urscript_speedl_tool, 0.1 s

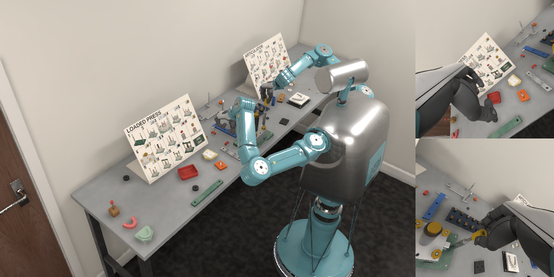R 310 1163 1699, 0 100 4, -49 -3 87, 11, tips 16 31 124, 24 57 125, 6 57 125. L 76 1091 1348, 0 100 0, 75 0 -66, 20, tips 17 -23 106, 17 -71 107, 7 -44 74. Base. Camera 1388, 0 64 76, 100 0 0

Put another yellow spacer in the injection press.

speedl(in_tool([0.001, -0.002, 0.028, 0.00, 0.00, 0.00]), a=5) # right
rq_move(255) # right
set_thumb([0.000, 0.000, 0.000]) # right
set_index([0.000, 0.000, 0.000]) # right
set_middle([0.000, 0.000, 0.000]) # right
speedl(in_tool([0.000, 0.000, 0.000, 0.00, 0.00, 0.00]), a=5) # left
rq_move(203) # left
set_thumb([0.000, 0.000, 0.000]) # left
set_index([0.000, 0.000, 0.000]) # left
set_middle([0.000, 0.000, 0.000]) # left
set_base([0.000, 0.000, 0.00])
